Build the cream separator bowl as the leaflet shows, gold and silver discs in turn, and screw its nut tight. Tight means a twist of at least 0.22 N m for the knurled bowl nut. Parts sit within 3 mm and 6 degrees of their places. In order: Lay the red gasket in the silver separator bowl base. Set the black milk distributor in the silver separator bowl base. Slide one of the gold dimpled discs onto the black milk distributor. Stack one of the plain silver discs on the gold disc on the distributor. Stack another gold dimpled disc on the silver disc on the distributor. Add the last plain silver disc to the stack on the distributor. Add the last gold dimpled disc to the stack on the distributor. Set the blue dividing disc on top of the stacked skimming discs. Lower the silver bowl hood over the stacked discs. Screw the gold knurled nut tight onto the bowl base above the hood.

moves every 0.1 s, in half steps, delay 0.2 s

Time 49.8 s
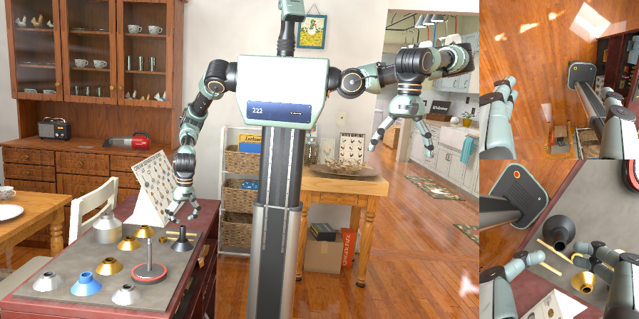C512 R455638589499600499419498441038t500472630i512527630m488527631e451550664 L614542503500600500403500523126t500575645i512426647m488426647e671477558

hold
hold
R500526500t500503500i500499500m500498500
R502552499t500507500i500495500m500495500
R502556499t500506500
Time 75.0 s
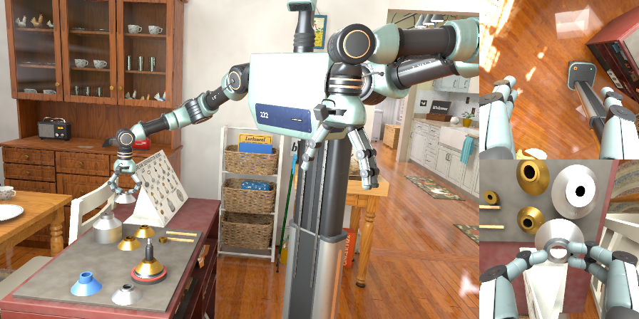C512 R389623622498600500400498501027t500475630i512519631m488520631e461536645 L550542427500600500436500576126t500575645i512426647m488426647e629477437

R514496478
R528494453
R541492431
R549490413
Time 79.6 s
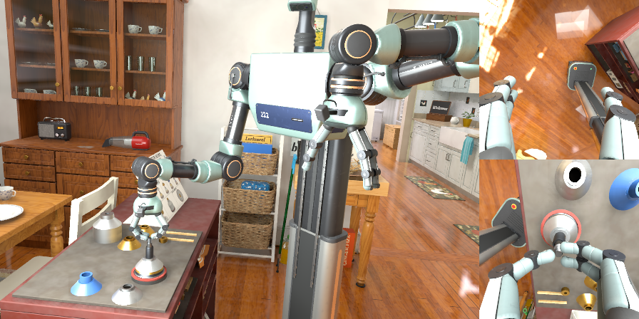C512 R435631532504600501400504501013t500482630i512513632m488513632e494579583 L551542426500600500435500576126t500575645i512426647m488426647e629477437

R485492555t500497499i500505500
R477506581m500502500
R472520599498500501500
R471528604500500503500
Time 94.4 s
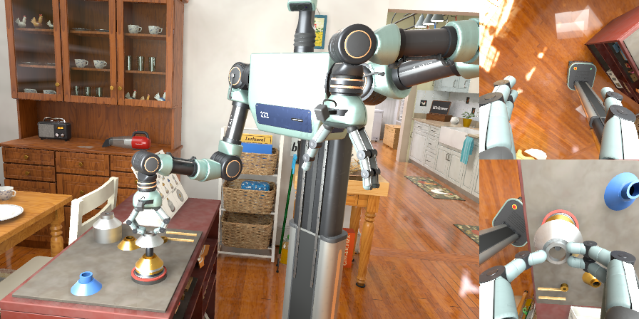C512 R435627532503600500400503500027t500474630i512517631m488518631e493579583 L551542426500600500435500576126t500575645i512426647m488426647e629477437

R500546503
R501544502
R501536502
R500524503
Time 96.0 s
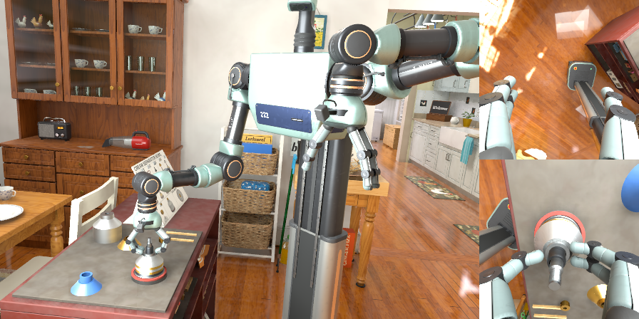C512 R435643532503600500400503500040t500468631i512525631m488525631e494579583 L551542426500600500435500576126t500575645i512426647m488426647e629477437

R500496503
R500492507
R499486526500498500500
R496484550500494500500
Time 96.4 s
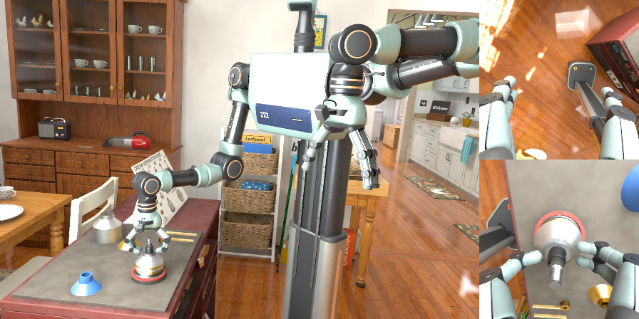C512 R435643532503600500400503500047t500467630i512531631m488531631e494579583 L551542426500600500435500576126t500575645i512426647m488426647e629477437

R493494579498484501500
R491508600498478501500
R480518606500476503500
R465520602500474503500
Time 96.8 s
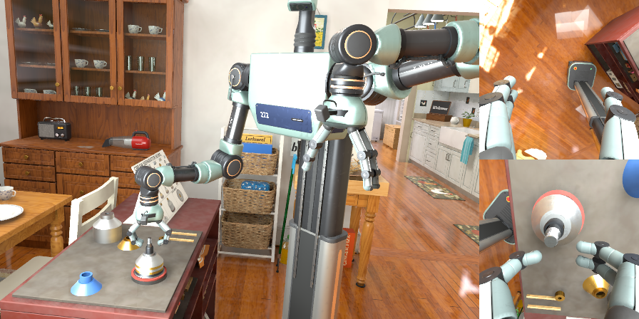C512 R434641542503600500400503495047t500467630i512531631m488531631e494579593 L551542426500600500435500576126t500575645i512426647m488426647e629477437

R449522591500474503500
R436522578498474501500
R424522569498474501500
R419520566500476503500
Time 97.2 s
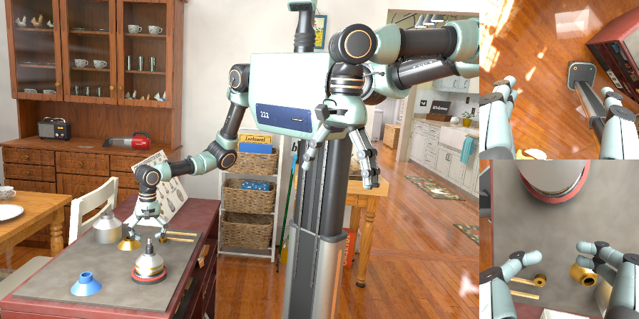C512 R427645563501600500403501476047t500467630i512531631m488531631e488574612 L551542427500600500435500576126t500575645i512426647m488426647e629477437

R428522564500478503500
R439522566500478503500
R460518554500484503500
R475512538500490503500
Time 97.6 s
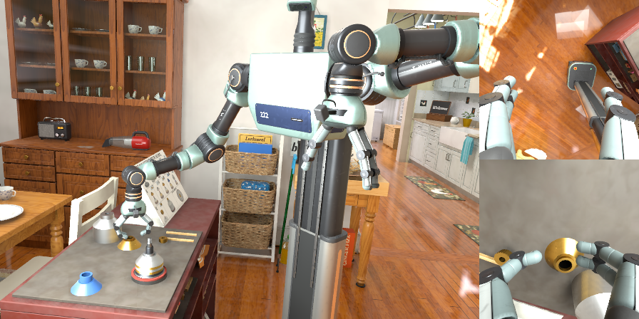C512 R409651579500600499410500456047t500467630i512531631m488531631e476569617 L550542426500600500435500576126t500575645i512426647m488426647e629477437

R488506518
hold
hold
R503498500
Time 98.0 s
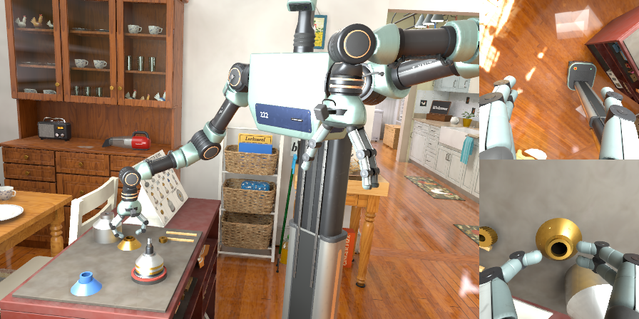C512 R404654586499600499413499450047t500467630i512531631m488531631e472566618 L551542427500600500435500576126t500575645i512426647m488426647e629477437

R502500503t500503500i500496500m500495500
R501510502t500504500i500495500
R500518500i500495500m500495500
R502514499t500506500i500495500m500495500
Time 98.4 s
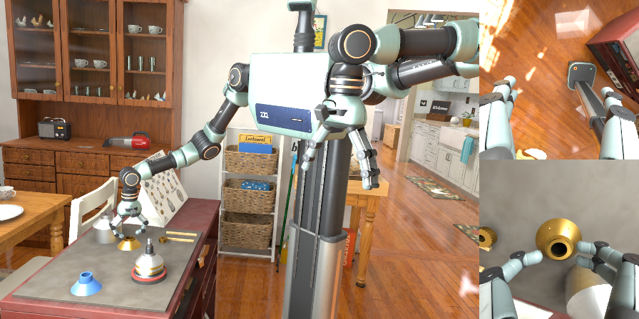C512 R404654586499600499413499451043t500469630i512529631m488529631e472567618 L551542427500600500435500576126t500575645i512426647m488426647e629477437

Ri500495500m500495500
Ri500495500m500495500
Rt500503500i500495500m500495500
Rt500497500i500495500m500495500
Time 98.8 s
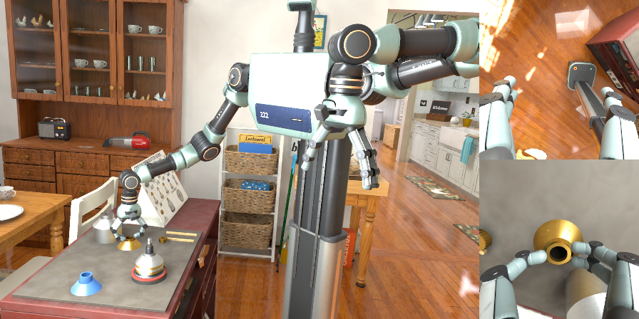C512 R404657586499600499413499451033t500474630i512524631m488524631e472567616 L551542427500600500435500576126t500575645i512426647m488426647e629477437

Ri500495500m500499500
Rt500500499i500500499m500499499
Rt500505498i500499499m500498498
Rt500508498i500497499m500495498
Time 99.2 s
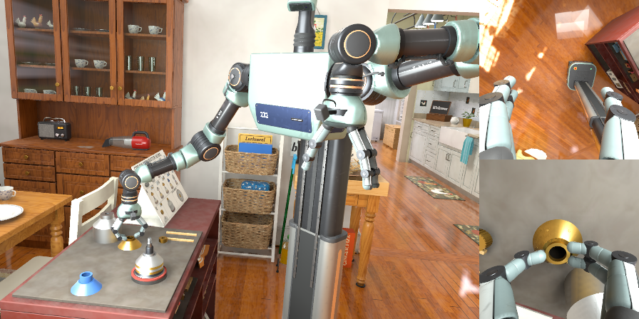C512 R404657586499600499413499451029t500473630i512518631m488520631e472567616 L551542427500600500435500576126t500575645i512426647m488426647e629477437

Rt500505499i500498499m500497499
Ri500497499m500496498
Rt500505499m500495498
Ri500496498
Rt500505498
Rt500506498i500495498m500494497
R501496502m500493497
R504482495t500507498i500494498
R511462485
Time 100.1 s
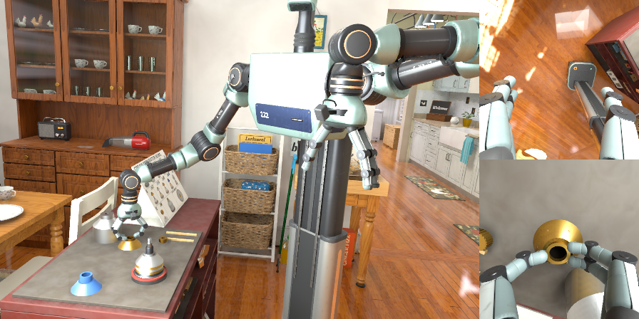C512 R404657586499600499413499451027t500475629i512519630m488520631e472567616 L551542427500600500435500576126t500575645i512426647m488426647e629477437

R523446466t500507497
R534434448
R542430438
R543432432502500499500
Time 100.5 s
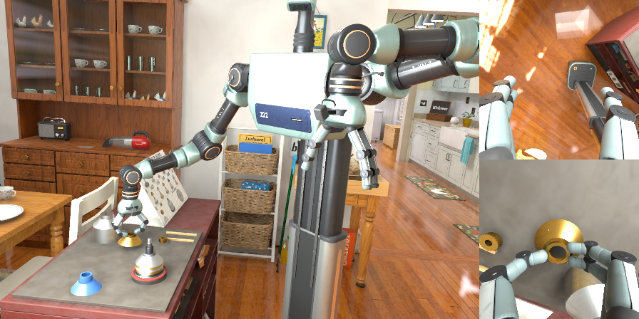C512 R406650582499600499413498451027t500475630i512518631m488519631e474567619 L550542427500600500435500576126t500575645i512426647m488426647e629477437

R541434431500500497500
R541434431500500497500
R543432430
R543434432500500497500
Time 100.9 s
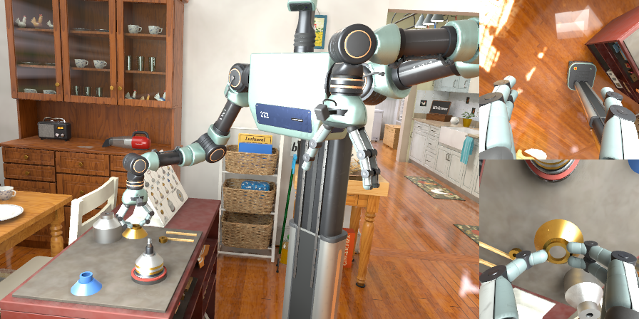C512 R415635567499600500413499451027t500475630i512518631m488519631e478569617 L551542427500600500435500576126t500575645i512426647m488426647e629477437

R545438428
R547446425
R547466422502500499500
R547492425
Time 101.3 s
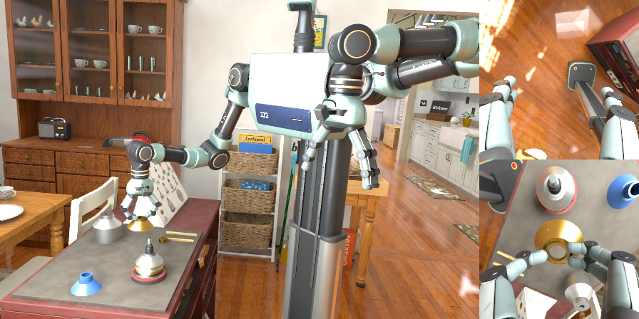C512 R424621552500600500413500451027t500475630i512518631m488519631e482574605 L551542427500600500435500576126t500575645i512426647m488426647e629477437

R540512436500500497500
R528520457
R515518479
hold
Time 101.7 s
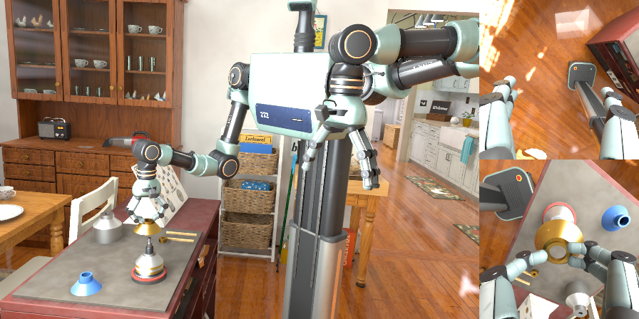C512 R433618537501600501413501451027t500475630i512518631m488519631e491578586 L551542426500600500435500576126t500575645i512426647m488426647e629477437

hold
hold
hold
R498518501502500496500
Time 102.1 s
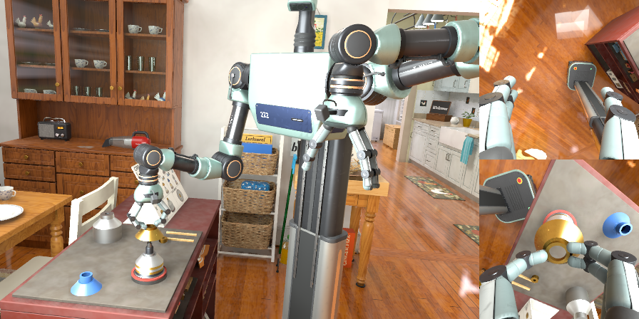C512 R435621532502600501413502451027t500475630i512518631m488519631e494579583 L551542426500600500435500576126t500575645i512426647m488426647e629477437

R496538501503500493500
R497552502501500494500
R500556503
R501558504
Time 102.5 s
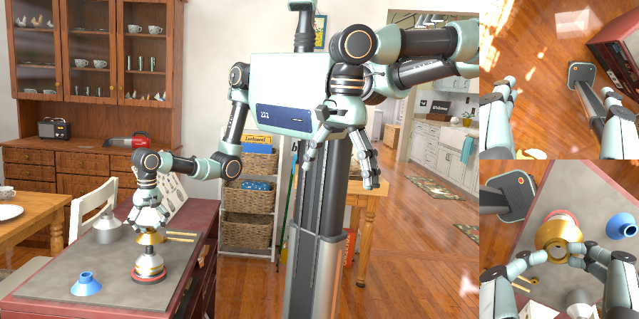C512 R435624532504600502413504451027t500475630i512518631m488519631e492578582 L551542426500600500435500576126t500575645i512426647m488426647e629477437

R502552503
R502542503
R501528502
R500514503
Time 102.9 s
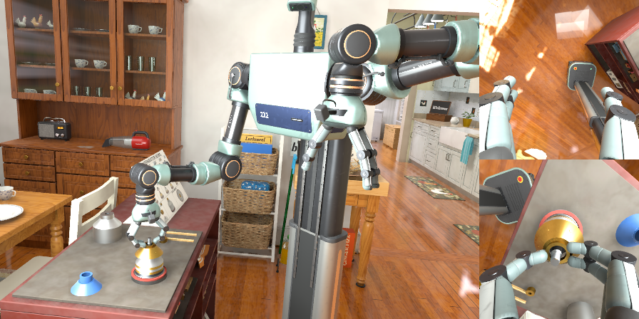C512 R435637532506600502413506451027t500475630i512518631m488519631e493578582 L551542426500600500435500576126t500575645i512426647m488426647e629477437

hold
R500500503
hold
Rt500506497i500496498m500496499
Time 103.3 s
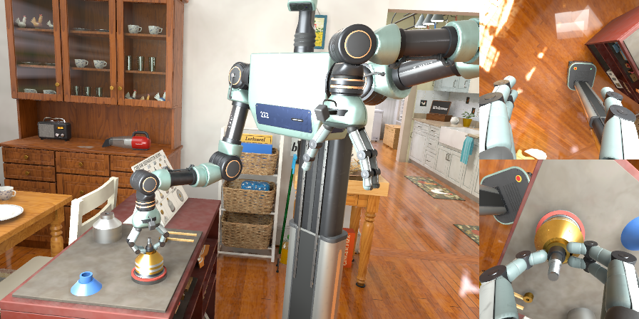C512 R435641532505600502413505451027t500475630i512518631m488519631e493578582 L551542426500600500435500576126t500575645i512426647m488426647e629477437

Rt500502499i500499499m500499499
R501498502t500499500i500501500m500501500
R500494503t500498500i500502500m500502500
R502492499t500496500i500504500m500504500
R507486483t500491501i500511500m500510500
R514482465t500493501i500511500m500510500
R518488460t500496500
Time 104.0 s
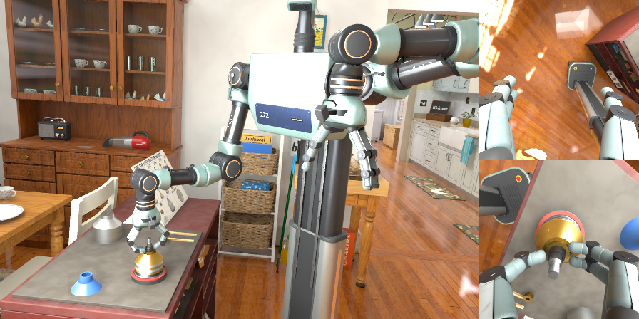C512 R435640532505600502413505451032t500472630i512521631m488522631e493579582 L551542426500600500435500576126t500575645i512426647m488426647e629477437

R516498464t500500499
R511502477
Rt500501499
hold
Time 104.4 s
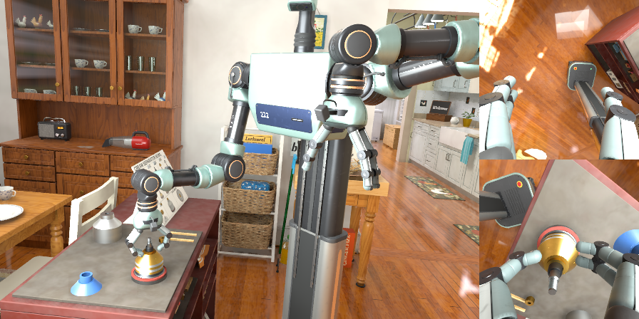C512 R438639523505600502413505451047t500467630i512531631m488531631e495578575 L551542426500600500435500576126t500575645i512426647m488426647e629477437

hold
hold
B500500501
B501499511
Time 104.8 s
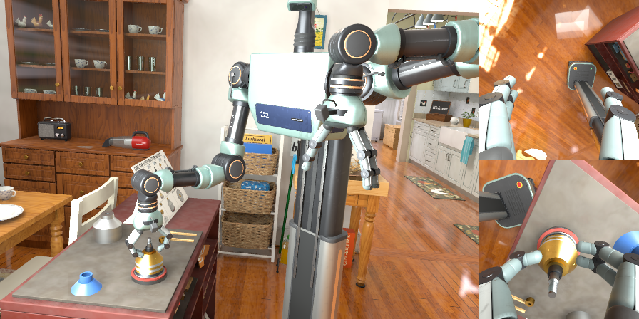C512 R439639523505600502413505451046t500468629i512531631m488531631e496578574 L551542427500600500435500576126t500575645i512426647m488426647e629477437

B502498527
B504496544
B505495555
B505495559
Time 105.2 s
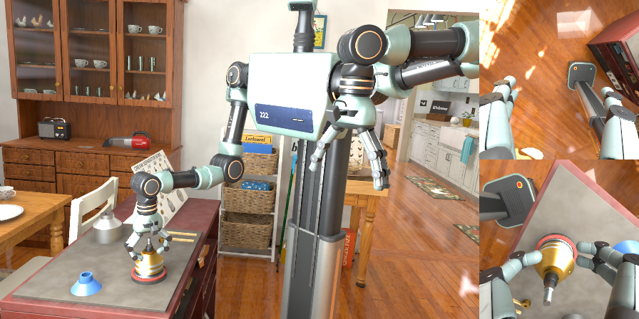C512 R439639518505600502415505447046t500468629i512531631m488531631e495578572 L555542426500600500433500574126t500575645i512426647m488426647e633477440

B505496557
B504497544
B502498527
hold
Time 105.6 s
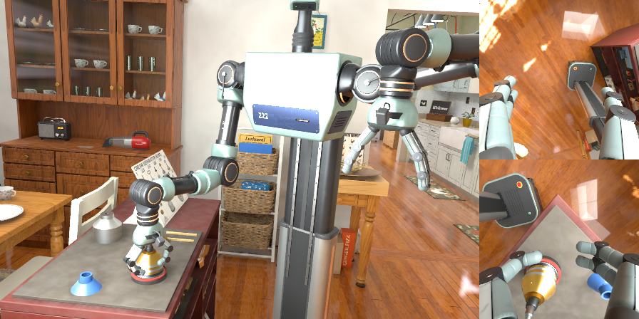C512 R445639497505600503426505433046t500468629i512531631m488531631e490578561 L576542428500600500420500560126t500575645i512426647m488426647e649477454

hold
hold
hold
hold
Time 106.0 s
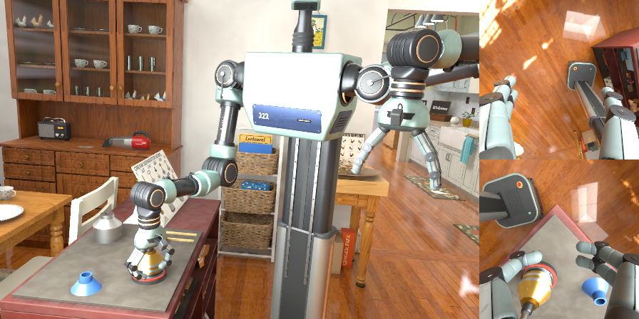C512 R447639493505600503428505430046t500468629i512531631m488531631e489578557 L580542428500600500418500558126t500575645i512426647m488426647e653477458

hold
R474502509
R445508520498500501500
R417512528
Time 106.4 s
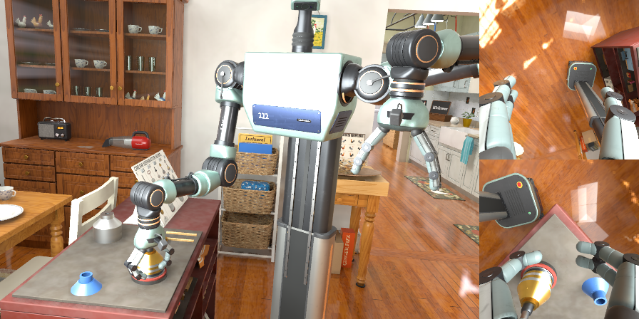C512 R446639493505600503428505430046t500468629i512531631m488531631e489578557 L580542428500600500418500558126t500575645i512426647m488426647e653477458

R401514534497500502500
R396514533496500505500
R397516535
R398516534498500504500
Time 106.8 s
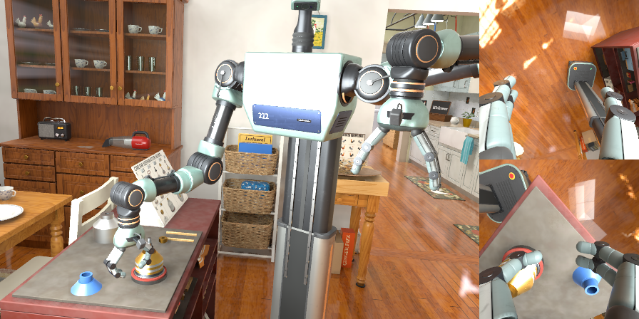C512 R428642499503600502428503430046t500468629i512531631m488531631e476576561 L579542428500600500418500558126t500575645i512426647m488426647e653477458

R397516532496500505500
R406518531
R414520527497500502500
R435516522497500502500
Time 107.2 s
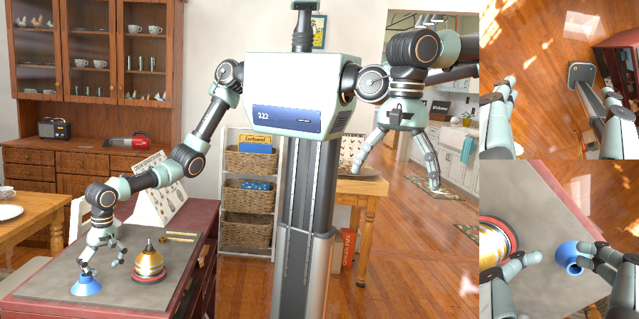C512 R406646506500600500428500430046t500468629i512531631m488531631e461571562 L579542428500600500418500558126t500575645i512426647m488426647e653477458

R454512515498500504500
R478506511
hold
hold
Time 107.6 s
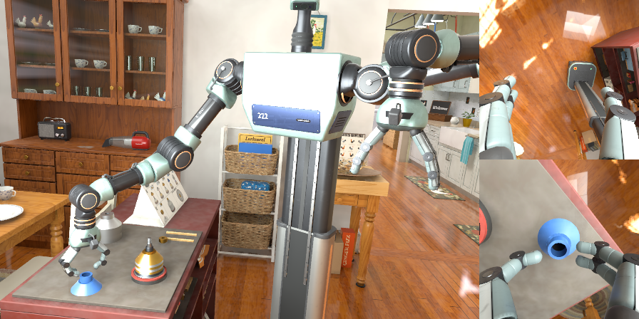C512 R393650510499600499428498430046t500468629i512531631m488531631e451565559 L579542428500600500418500558126t500575645i512426647m488426647e653477458

hold
hold
hold
R500500500
hold
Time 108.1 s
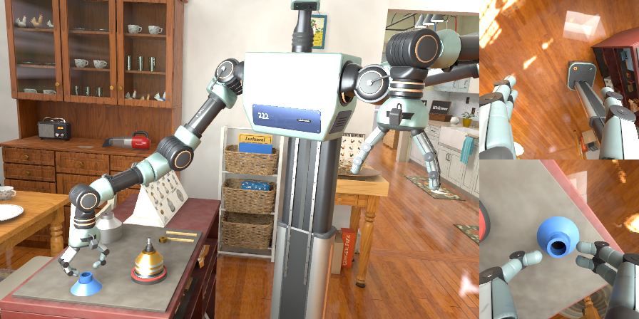C512 R393650510499600499428498430046t500468629i512531631m488531631e451564559 L579542429500600500418500558126t500575645i512426647m488426647e653477458

R503498500
hold
R501498502
hold
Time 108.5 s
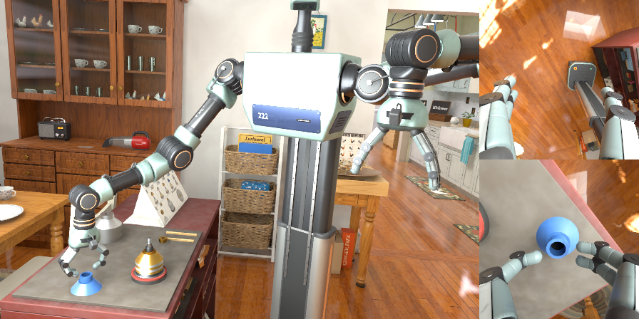C512 R393650510499600499428498430046t500468629i512531631m488531631e451564558 L579542428500600500418500558126t500575645i512426647m488426647e653477458

R500504503t500504500i500495500m500495500
R501518502
R501526502t500506500i500495500m500495500
R500524503t500505500i500495500m500495500
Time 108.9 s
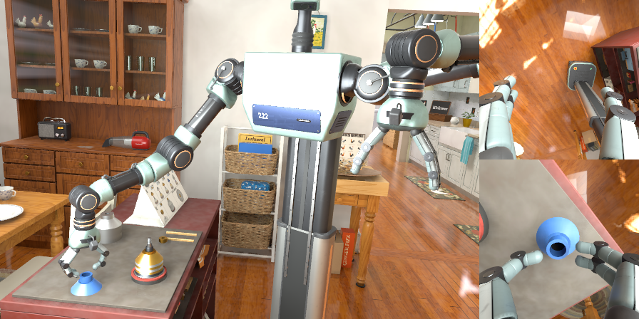C512 R392651510499600499428498430042t500470629i512529631m488529631e451564558 L579542429500600500418500558126t500575645i512426647m488426647e653477458

R500516503i500495500m500495500
Rt500497500i500495500m500495500
R502500503i500495500m500495500
Rt500497500i500501500m500495500
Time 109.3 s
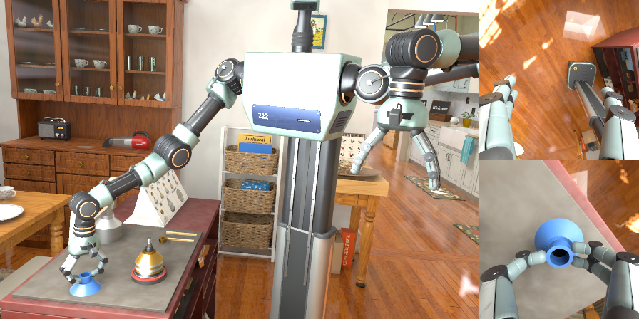C512 R392656510499600499428498430031t500474630i512523631m488523631e450562554 L579542428500600500418500558126t500575645i512426647m488426647e653477458

Ri500502500m500495500
Rm500495500
Rt500504499i500498499m500499499
Rt500507499i500496499m500498499
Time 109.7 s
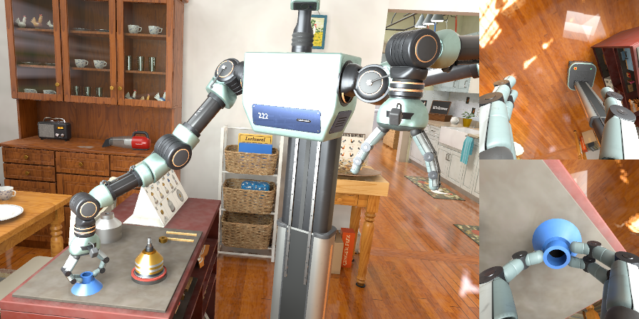C512 R393656510499600499428498430032t500471630i512522631m488518631e450562554 L579542429500600500418500558126t500575645i512426647m488426647e653477458

Rt500507498i500496499m500498498
Ri500496499m500496498
Rt500506498m500495497
Ri500496499m500494497
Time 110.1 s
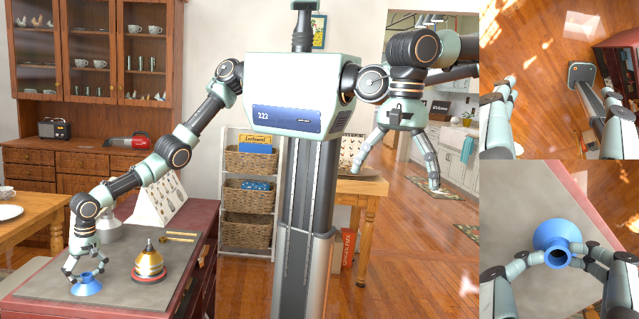C512 R393656510499600499428498430029t500474629i512520630m488518631e450562554 L579542428500600500418500558126t500575645i512426647m488426647e653477458

Rt500506498m500493497
R501494502
R502488503
R509472509
R519452513
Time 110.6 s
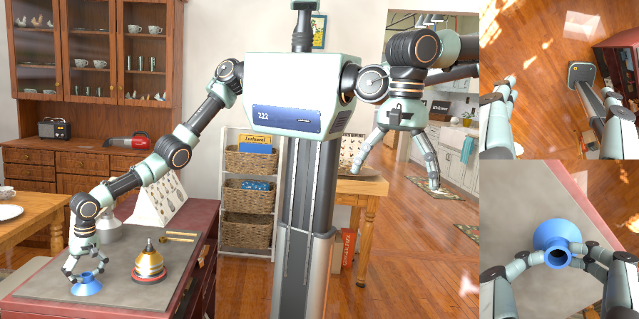C512 R393656510499600499428498430028t500474629i512520630m488518631e450562555 L579542428500600500418500558126t500575645i512426647m488426647e653477458

R534438520t500507497i500496498
R545434525t500508497i500495498
R554430530i500494498m500492496
R558426532t500509497
